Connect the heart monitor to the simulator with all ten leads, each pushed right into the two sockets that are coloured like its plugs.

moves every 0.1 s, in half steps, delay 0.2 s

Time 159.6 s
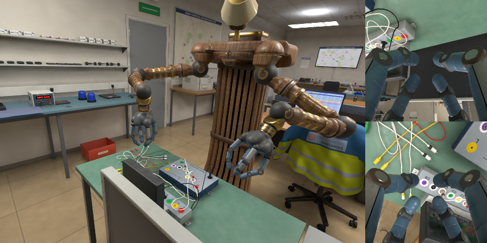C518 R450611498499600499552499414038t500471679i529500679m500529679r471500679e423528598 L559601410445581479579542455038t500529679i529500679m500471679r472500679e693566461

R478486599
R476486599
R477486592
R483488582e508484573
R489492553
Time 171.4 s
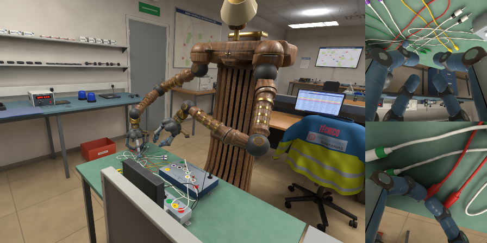C518 R419666574500600499408500461004t500488662i645500659m499512662r360500663e453565669 L470620516442581510545542421038t500529679i529500679m500471679r472500679e593591452

Rt500514489i492500506m501479482r508500505
Rt500514488m501478481r508500505
Rt500515488r508500505
Ri492500506r508500505
Rr508500504
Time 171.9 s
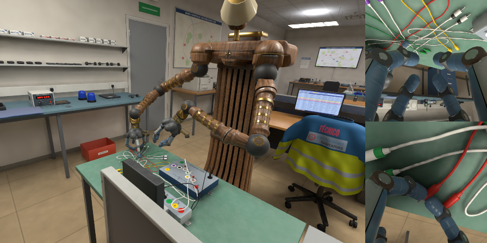C518 R420666574501600499408500461004t500488662i643500660m499512662r372500671e453565669 L470620516442581510545542421038t500529679i529500679m500471679r472500679e593591452

R501494503
R502476501
R502452501502498501500i492500506m501477480r504500502
R501428494496494500500i492500505
R498412487489488499500i492500505e490462518 L504498500
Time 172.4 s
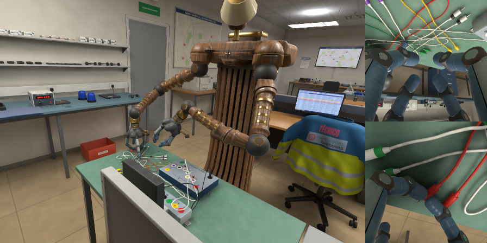C518 R419663575500600499408500461004t500488662i637500664m499512662r381500676e452563671 L470620516442581510545542421038t500529679i529500679m500471679r472500679e593591452

R496404478482482499500i492500505e493460521
R497402469478478499500i493500504e497464521
R497404460474476497500i493500504e497472514
R496406452475476496500i493500504
R497410446475476496500
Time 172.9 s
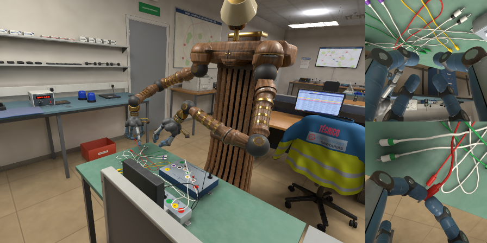C518 R418639569502599485415494448004t500488662i626500671m499512662r384500677e451553677 L470620516442581510545542421038t500529679i529500679m500471679r472500679e593591452

R499412443474476497500i495500503
R500416441474476497500i495500503
R501416439474478497500e482492479
R499416438474478497500e479492475
R501416439474478497500e479496472
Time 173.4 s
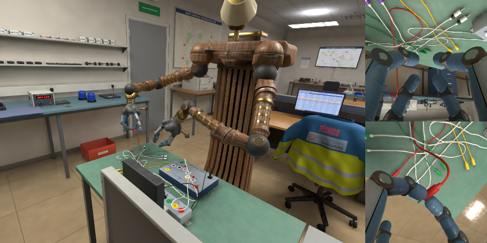C518 R418615553511593464428483433004t500488662i618500676m499512663r384500677e448550674 L470620516442581510545542421038t500529679i529500679m500471679r472500679e593591452

R502414442477478497500
R502412446477478497500
R502410451474478497500
R501406455474478497500e482500470
R501404460474478497500e479492468
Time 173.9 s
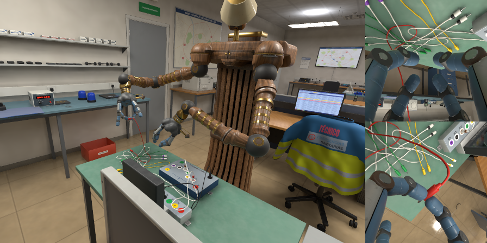C518 R418591536522583449442469425004t500488662i616500677m499512663r384500677e442549667 L470620516442581510545542421038t500529679i529500679m500471679r472500679e593591452

R503402465476478498500e480494466
R503402470476478498500e479496463
R502400476474478497500e479494463
R502398480475476496500e479492463
R502398483475478496500e478488461
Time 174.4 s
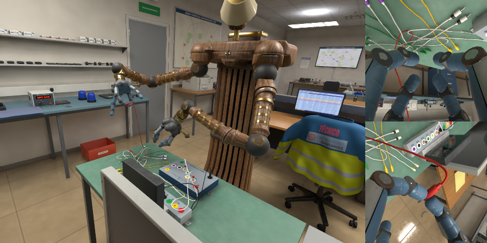C518 R418564526536569438458452423004t500488662i616500677m499512663r384500677e437546659 L470620516442581510545542421038t500529679i529500679m500471679r472500679e593591452

R504398484477478497500e479488459
R504398484476478498500e477488454
R504398484476478498500e477484454
R506398485477478497500e477480451
R506396485477478497500e477478446
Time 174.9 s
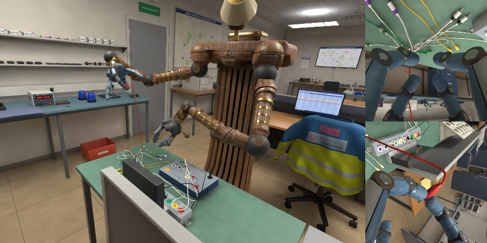C518 R418536522551554433473436428004t500488662i616500677m499512663r384500677e431541649 L470620516442581510545542421038t500529679i529500679m500471679r472500679e594591452

R506396485477478497500e478474445
R508396486477478497500e479472443
R508396486477478497500e480472437
R509398487477478497500e482466438
R509398487477480497500e482458440
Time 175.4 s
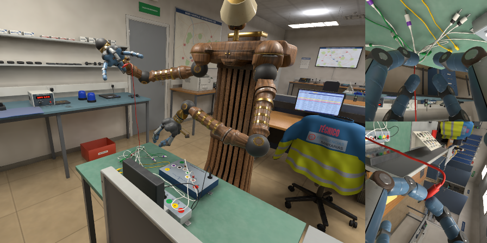C518 R420507518566538436486422439004t500488662i616500677m499512663r384500677e425533634 L470620516442581510545542421038t500529679i529500679m500471679r472500679e593591452

R509400487480482496500
R510404490483484498500
R507418495e492456459
R505440498496498498500e495462479
R505468503
